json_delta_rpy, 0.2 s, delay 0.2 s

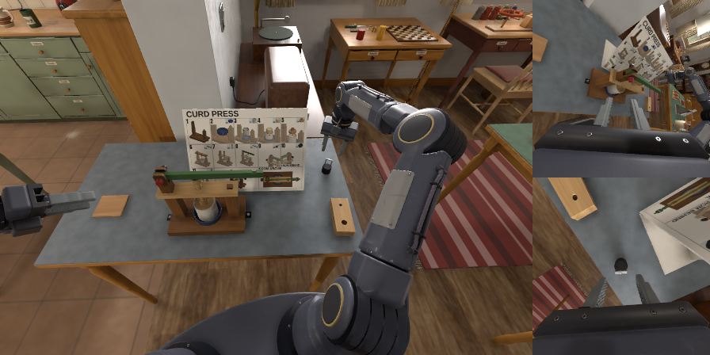R 565 -440 122, -1 2 -100, 63 77 1, 52. L 431 270 293, 40 -70 -59, -17 -69 70, 30. Base. Head -17 50. Camera 46 -23 711, 61 -19 -77, -30 -95 0

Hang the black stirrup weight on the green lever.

{"right": {"position": {"x": -0.3, "y": 0.3, "z": -0.4}}}
